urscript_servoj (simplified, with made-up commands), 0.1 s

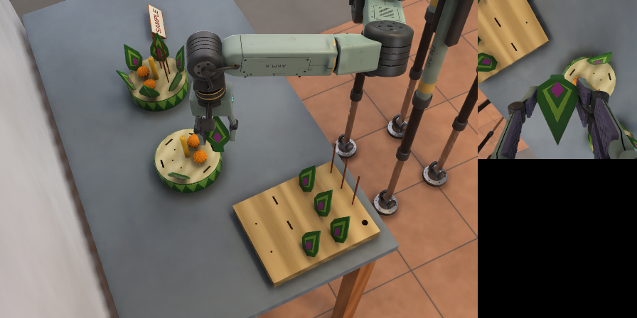R joints -63 116 86 81 65 98 -81, 748 178 952, 1 1 -100, 87 -49 0, 55. Torso joints 554. Base. Camera 933 844 1913, -17 -51 -84, -90 42 -7
servoj([-1.0988, 2.0298, 1.4972, 1.4124, 1.1402, 1.7038, -1.4224])
rq_move(139)
set_torso([0.554])
set_base([0.000, 0.000, 0.0000])

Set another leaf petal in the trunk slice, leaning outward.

servoj([-0.9950, 2.0001, 1.4832, 1.3666, 1.1788, 1.7354, -1.6488])
